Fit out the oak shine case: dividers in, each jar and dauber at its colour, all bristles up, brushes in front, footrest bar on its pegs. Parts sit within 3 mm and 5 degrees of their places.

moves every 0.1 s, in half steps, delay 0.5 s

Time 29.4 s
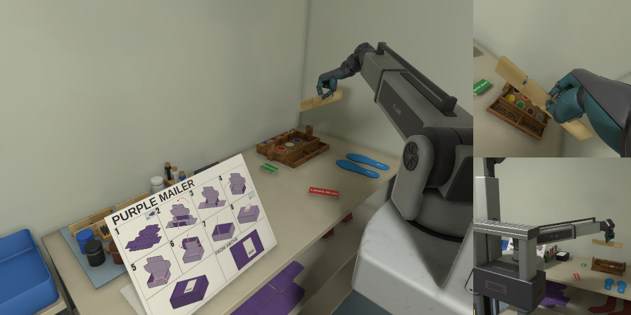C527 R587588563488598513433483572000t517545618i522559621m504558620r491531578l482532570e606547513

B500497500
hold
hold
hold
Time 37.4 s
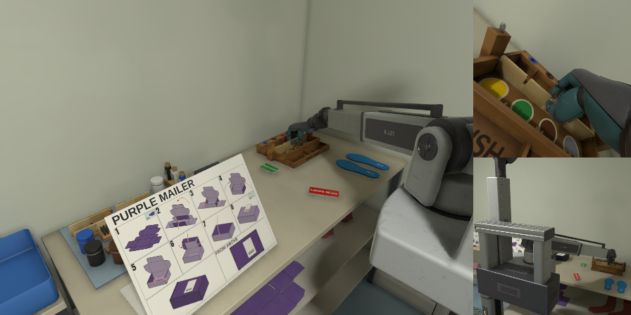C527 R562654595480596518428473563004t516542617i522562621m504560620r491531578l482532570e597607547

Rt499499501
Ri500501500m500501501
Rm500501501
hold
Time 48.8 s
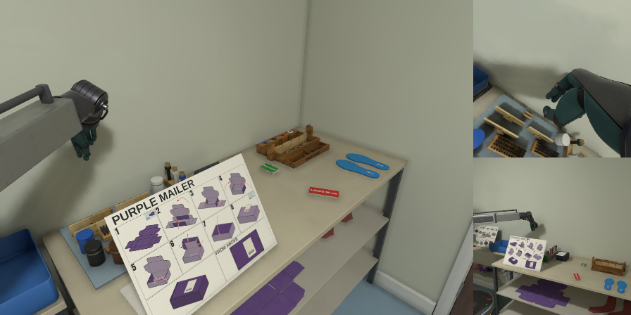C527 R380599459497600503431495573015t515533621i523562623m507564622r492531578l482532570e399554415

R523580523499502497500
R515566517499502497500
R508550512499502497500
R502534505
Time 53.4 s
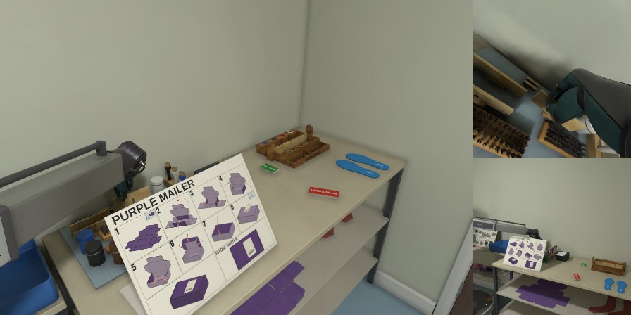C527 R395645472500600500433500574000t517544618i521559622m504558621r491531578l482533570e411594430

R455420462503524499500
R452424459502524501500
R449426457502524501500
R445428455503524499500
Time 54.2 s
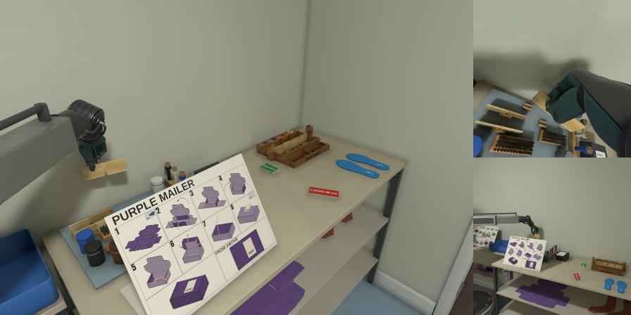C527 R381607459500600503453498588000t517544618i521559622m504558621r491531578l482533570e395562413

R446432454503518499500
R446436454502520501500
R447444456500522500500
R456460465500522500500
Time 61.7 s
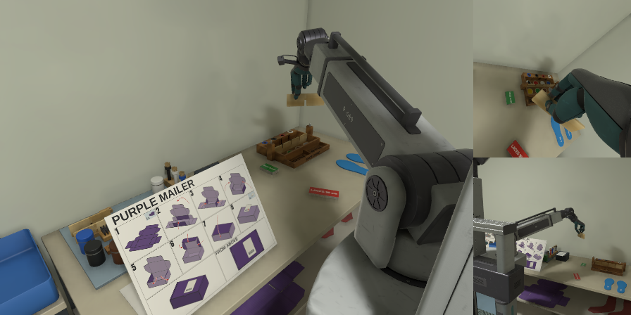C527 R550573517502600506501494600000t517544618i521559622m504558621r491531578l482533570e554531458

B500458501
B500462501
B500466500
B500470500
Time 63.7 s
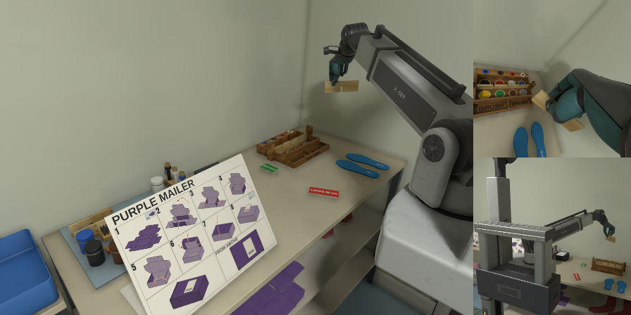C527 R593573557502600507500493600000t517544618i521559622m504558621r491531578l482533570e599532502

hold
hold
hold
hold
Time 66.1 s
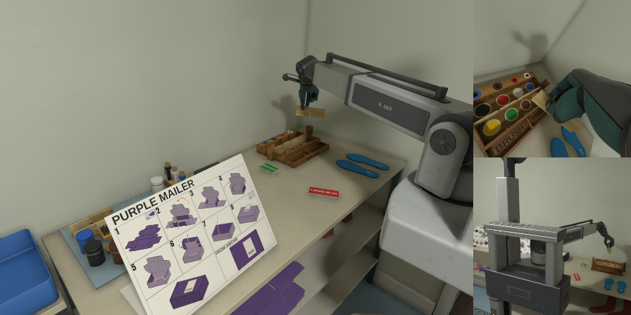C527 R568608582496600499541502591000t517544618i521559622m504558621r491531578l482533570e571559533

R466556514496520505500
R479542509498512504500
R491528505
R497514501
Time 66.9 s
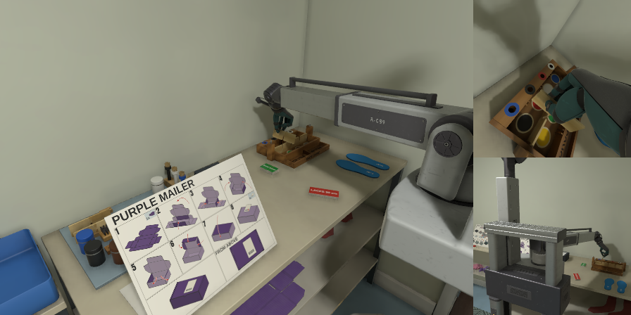C527 R545638591490599497566509575000t517544618i521559622m504558621r491531578l482533570e546584548

hold
R502496501
hold
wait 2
R496508498498500499500
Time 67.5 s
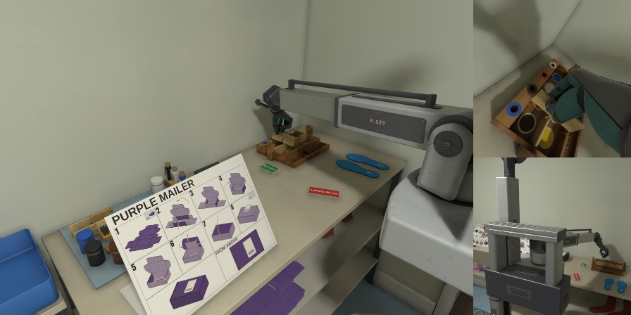C527 R544640592490599497566509575000t517544618i521559622m504558621r491531578l482533570e546585548

R495518496
R497522497
R501518498
R500514500
R500512500
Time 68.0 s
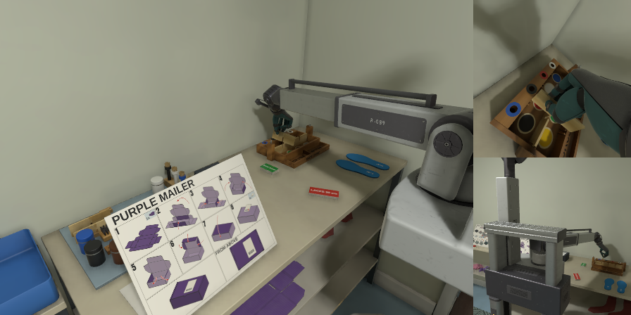C527 R545639592490599497566509575000t517544618i521559622m504558621r491531578l482533570e546585548

R502508501
R503504503
R505502504
R505502504
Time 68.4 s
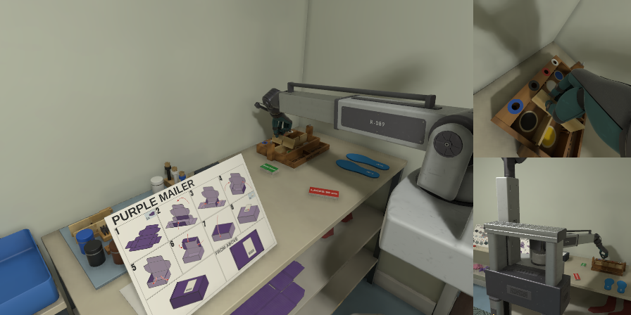C527 R544643591490599496566509575000t517544618i521559622m504558621r491531578l482533570e545588548

R500504500508500490500
R493506495517500479500
R487508490521500476500
R487510490522500479500
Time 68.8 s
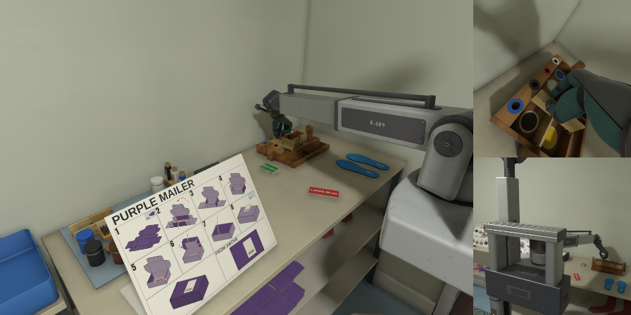C527 R545645591490599496566510575000t517544618i521559622m504558621r491531578l482533570e546590548

R490514492515500485500
R493516495508500492500
R496518498
R500522500
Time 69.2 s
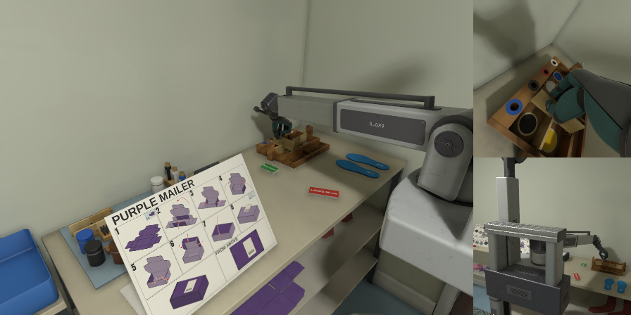C527 R545646591497600502566500575000t517544618i521559622m504557621r491531578l482533570e542592545

R500520500
R500516500
R500510500
hold
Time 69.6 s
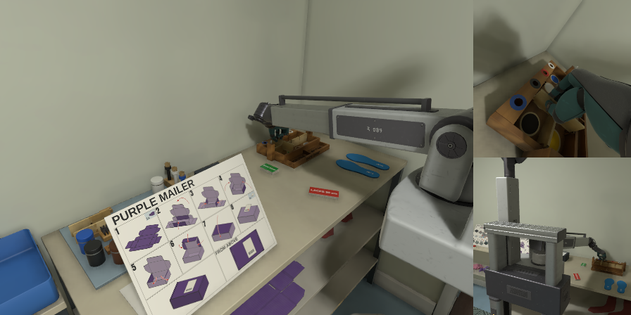C527 R543649589509599513565484574000t517544618i521559622m504557621r491531578l482533570e536599539

R500502500
hold
hold
Rt498492500i500503501m500504500
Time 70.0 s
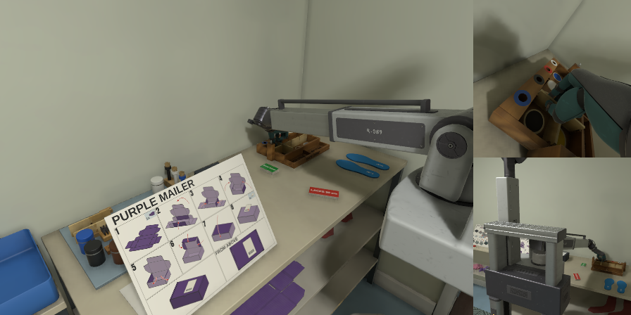C527 R543653589509599514565484574000t517544618i521559622m504557621r491531578l482533570e536603539

Ri499503501m501504500
Rt499492500i499503501
Rt498490501i499503501m500503500
Rt498493502i500503500m500504500
Rt498496502i501503500m500506501
Rt499498502i501503500
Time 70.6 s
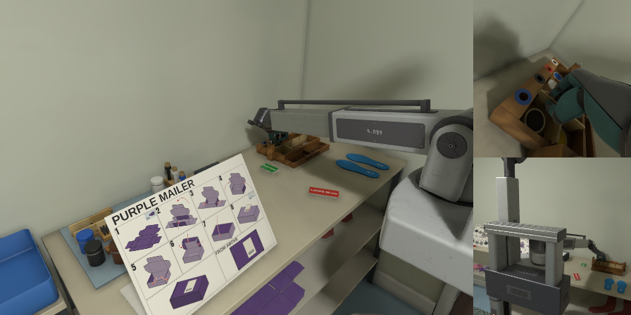C527 R543654589509599513565484574006t516540618i521561623m504560621r491531578l482533570e536604539

Rt499498502i500503500m500503501
Rt499498502i500503500
Ri500501500
hold
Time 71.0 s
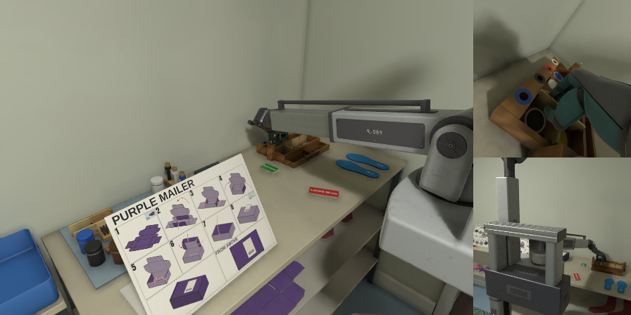C527 R543654589509599513565484574018t515531619i520564623m504564621r491531578l482533570e536604539

Rm500500501
R499498502
R499488502
R502476501
R502460501
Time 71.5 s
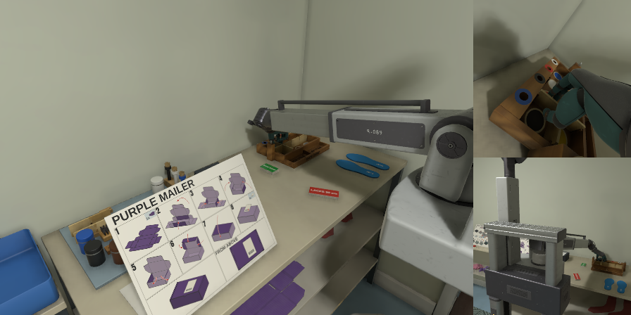C527 R543654589509599513565484574024t513528622i521568623m504568622r491531578l482533570e536604539

R502444505
R504428510
R507416514
R510424517499494497500
R513440521497484497500
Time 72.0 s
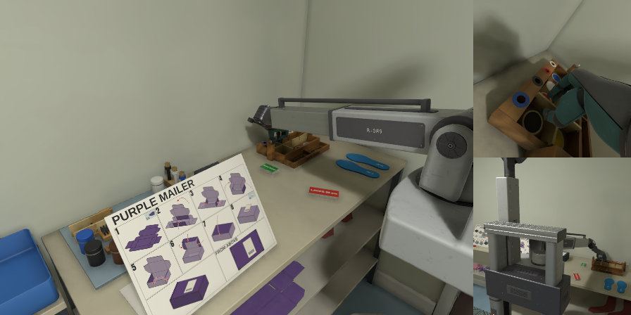C527 R543650589509599514565484574024t513528622i521568623m504568623r491531578l482533570e536601539

R512458518497476497500
R509472515498470495500
R505482513496466494500
R507484514496464494500
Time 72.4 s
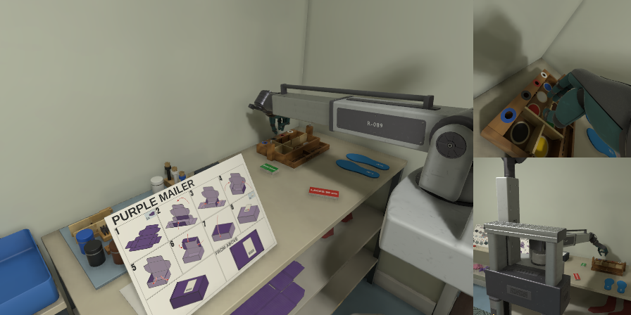C527 R544633591509599513564484575024t513528622i521568623m504568623r491531578l482533570e537588540

R509484515496466494500
R509484515496466494500
R510484517496466494500
R513482521495466496500
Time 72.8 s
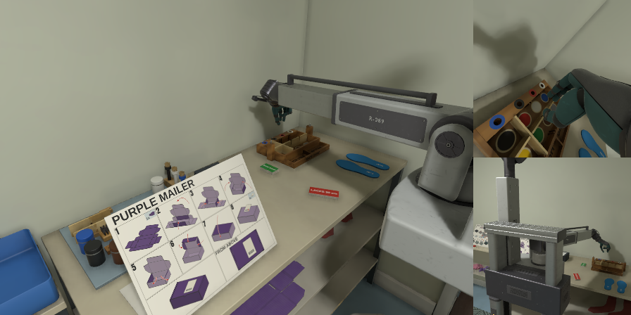C527 R547624595510599513545484588024t513528622i521568623m504568623r491531578l482533570e544578542

R512482522495466496500
R514484523498464495500
R514486523498464495500
R513488521496466494500
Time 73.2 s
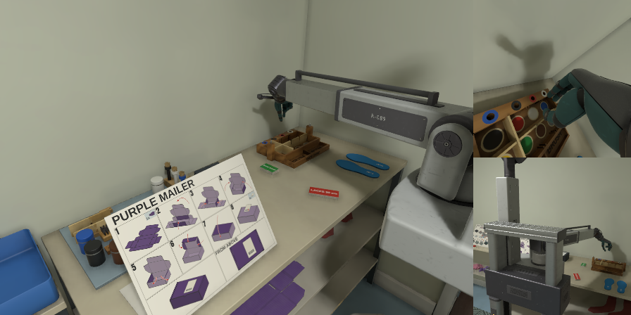C527 R548621598512598512522485596024t513528622i521568623m504568623r491531578l482533570e550575542

R510494517496468494500
R509498515495468496500
R507500509495472496500
R504502506497478497500
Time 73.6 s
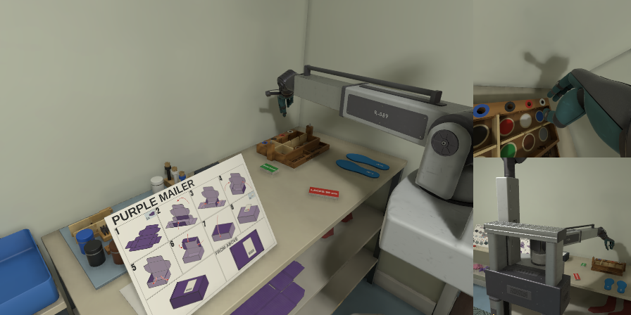C527 R551617603513598513495488599024t513528622i521568623m504568623r491531578l482533570e559571546

R503512508498488499500
R503518508
R502512505500500500500
hold
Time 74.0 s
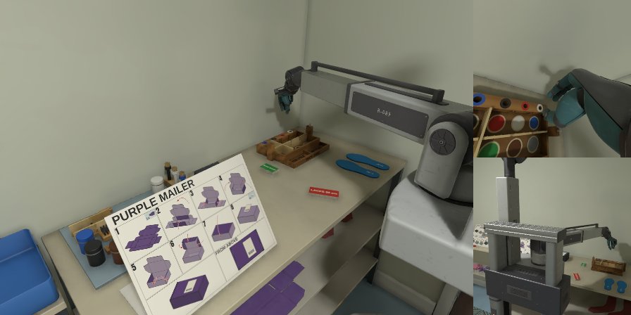C527 R554616607514598513470492595024t513528622i521568623m504568623r491531578l482533570e566569551

R500500500
hold
hold
B500502500
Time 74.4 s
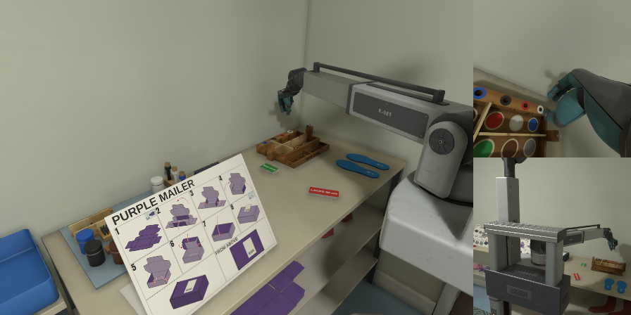C527 R555619608514598513463493593024t513528622i521568623m504568623r491531578l482533570e570570554

B500507500
B500512500
B500517500
B500522500
B500526500
B499530501
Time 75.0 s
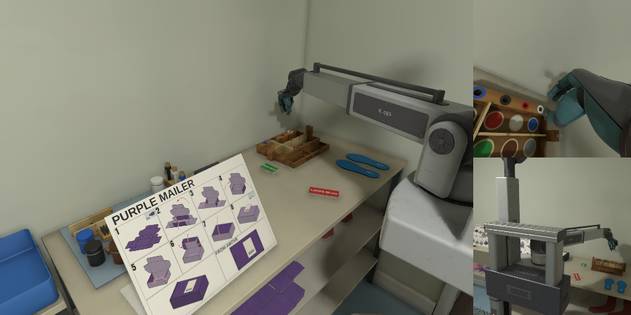C527 R555619608514598513463493593024t513528622i521568623m504568623r491531578l482533570e569570554

B499535501
B500539500
B499545501
B499549501
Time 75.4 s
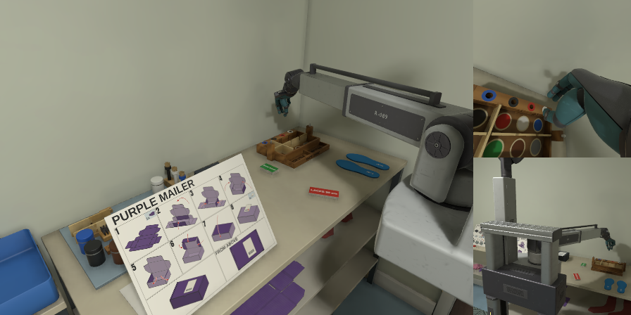C527 R550619603514598513463493593024t513528622i521568623m504568623r491531578l482533570e564570549

B500552500
B500554500
B499556500
B499559500
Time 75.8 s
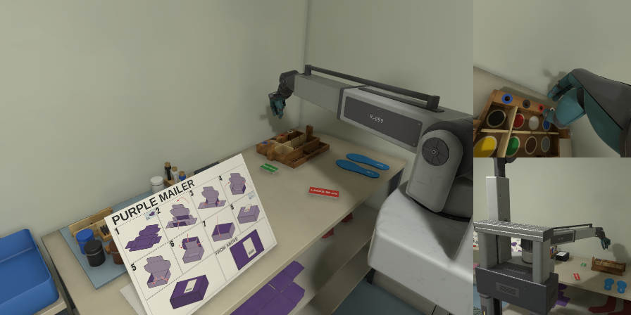C527 R542618594513598513463493593024t513528622i521568623m504568623r491531578l482533570e553570538

B499562501
B499564501
B500566500
B501571497
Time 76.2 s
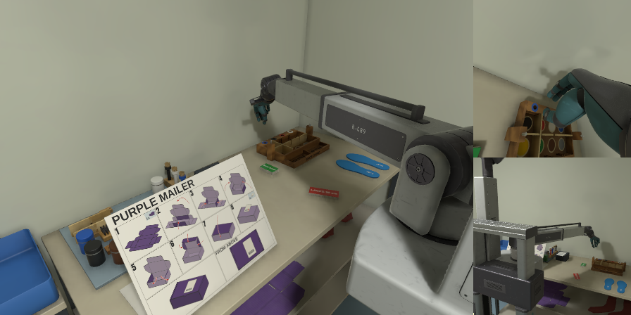C527 R519618575514598513463493593024t513528622i521568623m504568623r491531578l482533570e528571517

B499572500
B498571502
B499571502
B499571501
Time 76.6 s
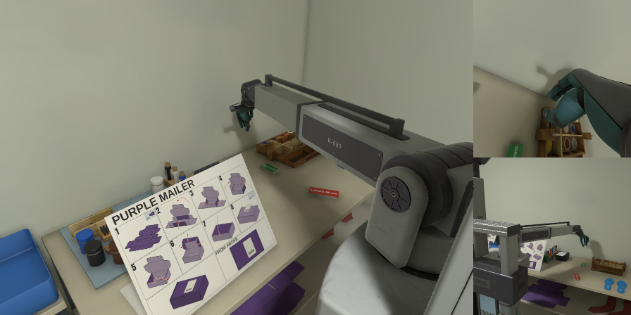C527 R499619558514598513462493592024t513528622i521568623m504568623r491531578l482533570e512571503

B499571501
B499571501
B499574502
B500570500
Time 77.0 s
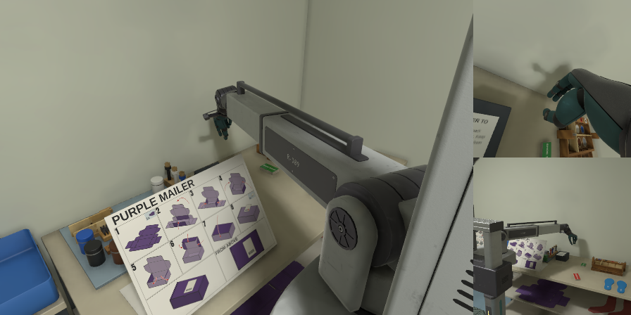C527 R478618536514598514463493592024t513528622i521568623m504568623r491531578l482533570e492569478

B500567500
B499566501
B499564501
B499562500
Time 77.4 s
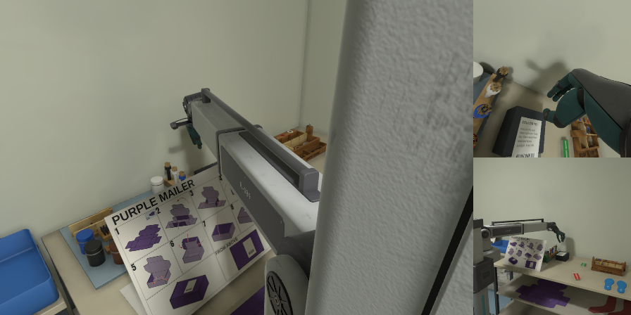C527 R454616512514598514462492592024t513528622i521568623m504568623r491531578l482533570e469570458

B499560500
B499557500
B500554500
B500551501
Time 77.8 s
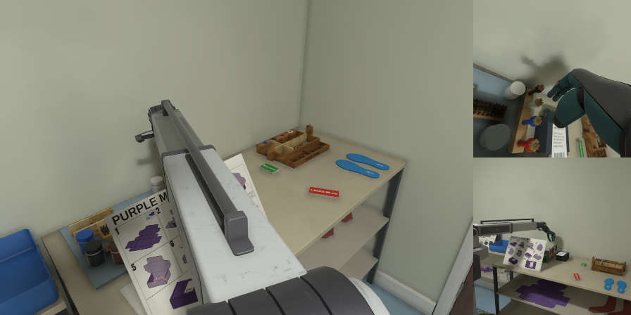C527 R431618493514598513462493592024t513528622i521568623m504568623r491531578l482533570e446571439

B499547501
B499543500
B500540500
B500535500
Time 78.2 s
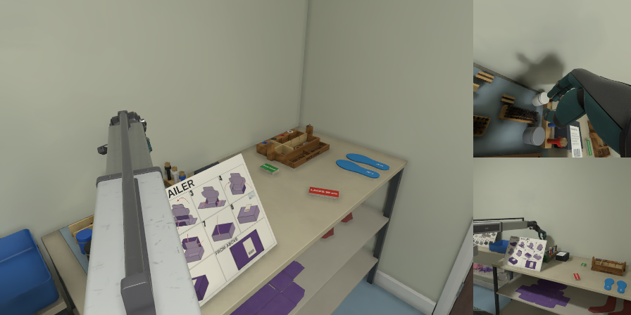C527 R411618474514598513462493592024t513528622i521568623m504568623r491531578l482533570e427571420

B500531500
B499526500
B499522501
B500517501
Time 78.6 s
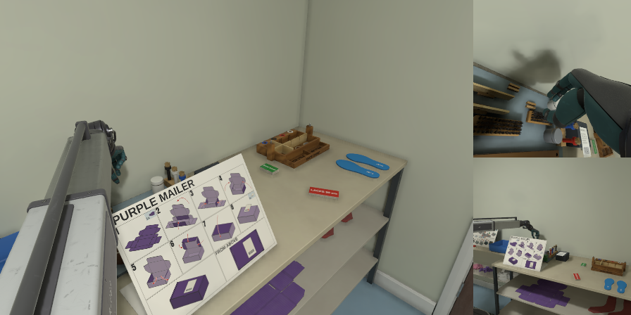C527 R396618459514598514462493592024t513528622i521568623m504568623r491531578l482533570e411571405

B500512500
B500507500
B501504500
B508507500
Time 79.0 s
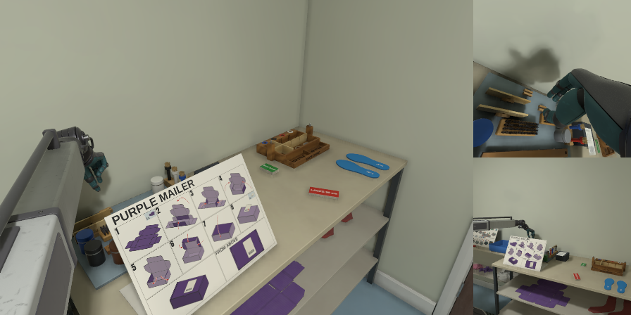C527 R385618449514598514462493592024t513528622i521568623m504568623r491531578l482533570e401571395

B518514500
B524519500
B521517500
B511509500
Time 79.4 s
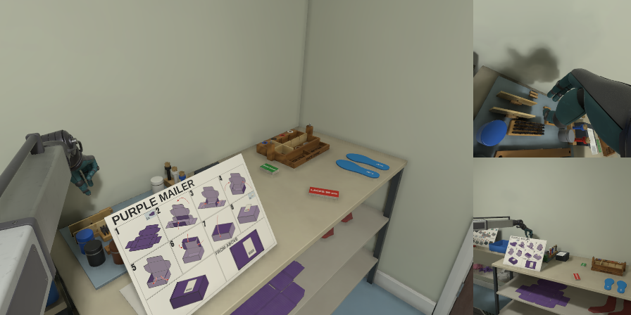C527 R381618445514598514462493592024t513528622i521568623m504568623r491531578l482533570e397571391

hold
hold
hold
hold
